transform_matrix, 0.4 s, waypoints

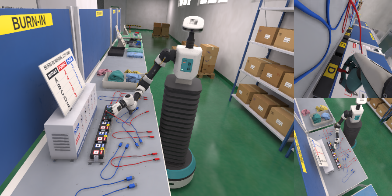R 476 -538 905, 26 -88 -39, 96 26 5, 0, tips 16 37 106, 18 58 108, 7 45 62, -10 44 55, -22 42 51. Base. Camera 1501 -65 1619, -88 -15 -44, -20 98 8
matrix: -0.055 0.964 0.261 0.476 0.391 0.262 -0.883 -0.538 -0.919 0.054 -0.391 0.905; gripper: 0.000; thumb: 0.016 0.037 0.106; index: 0.018 0.058 0.108; middle: 0.007 0.045 0.062; ring: -0.010 0.044 0.055; little: -0.022 0.042 0.051
base: 0.000 0.000 0.000

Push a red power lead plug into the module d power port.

matrix: -0.055 0.964 0.260 0.477 0.388 0.260 -0.884 -0.538 -0.920 0.053 -0.389 0.908; thumb: 0.019 0.054 0.096; index: 0.022 0.040 0.097; middle: 0.007 0.045 0.063; little: -0.021 0.042 0.051
